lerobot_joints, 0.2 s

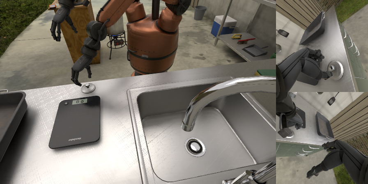R joints -24 34 -18 91 -33 25 32, 600 -113 1101, 0 0 -100, 100 0 0, 81, tips 13 -10 103, 18 89 104, 3 90 105, -11 90 102. L joints -15 62 -10 66 -26 20 18, 686 49 970, 1 0 -100, -99 17 -1, 45, tips 12 -10 104, 18 -69 105, 3 -68 105, -10 -69 102. Torso joints 165. Camera 975 561 1399, -58 -43 -70, -57 82 -2
{"right_j1.pos": -23.5, "right_j2.pos": 34.4, "right_j3.pos": -17.6, "right_j4.pos": 91.0, "right_j5.pos": -33.1, "right_j6.pos": 25.0, "right_j7.pos": 31.6, "right_grip.pos": 100, "right_thumb_x.pos": 12.5, "right_thumb_y.pos": -10.3, "right_thumb_z.pos": 103.3, "right_index_x.pos": 17.7, "right_index_y.pos": 89.0, "right_index_z.pos": 104.3, "right_middle_x.pos": 3.3, "right_middle_y.pos": 89.6, "right_middle_z.pos": 105.3, "right_ring_x.pos": -10.5, "right_ring_y.pos": 89.9, "right_ring_z.pos": 102.2, "left_j1.pos": -14.6, "left_j2.pos": 61.8, "left_j3.pos": -10.2, "left_j4.pos": 65.7, "left_j5.pos": -25.9, "left_j6.pos": 20.0, "left_j7.pos": 17.7, "left_grip.pos": 56, "left_thumb_x.pos": 12.4, "left_thumb_y.pos": -10.4, "left_thumb_z.pos": 104.4, "left_index_x.pos": 17.7, "left_index_y.pos": -68.7, "left_index_z.pos": 105.4, "left_middle_x.pos": 3.4, "left_middle_y.pos": -68.2, "left_middle_z.pos": 105.4, "left_ring_x.pos": -10.5, "left_ring_y.pos": -69.5, "left_ring_z.pos": 102.2, "t1.pos": 165.3}

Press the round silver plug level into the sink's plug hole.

{"right_j1.pos": -23.5, "right_j2.pos": 34.4, "right_j3.pos": -17.5, "right_j4.pos": 91.0, "right_j5.pos": -33.1, "right_j6.pos": 25.0, "right_j7.pos": 31.6, "right_grip.pos": 100, "right_thumb_x.pos": 12.5, "right_thumb_y.pos": -10.3, "right_thumb_z.pos": 103.3, "right_index_x.pos": 17.8, "right_index_y.pos": 89.0, "right_index_z.pos": 104.3, "right_middle_x.pos": 3.3, "right_middle_y.pos": 89.6, "right_middle_z.pos": 105.3, "right_ring_x.pos": -10.6, "right_ring_y.pos": 89.9, "right_ring_z.pos": 102.2, "left_j1.pos": -14.6, "left_j2.pos": 61.7, "left_j3.pos": -10.3, "left_j4.pos": 66.0, "left_j5.pos": -26.0, "left_j6.pos": 19.8, "left_j7.pos": 17.7, "left_grip.pos": 57, "left_thumb_x.pos": 12.9, "left_thumb_y.pos": -10.1, "left_thumb_z.pos": 104.3, "left_index_x.pos": 17.6, "left_index_y.pos": -68.9, "left_index_z.pos": 105.4, "left_middle_x.pos": 3.4, "left_middle_y.pos": -68.4, "left_middle_z.pos": 105.4, "left_ring_x.pos": -10.5, "left_ring_y.pos": -68.8, "left_ring_z.pos": 102.2, "t1.pos": 165.4}
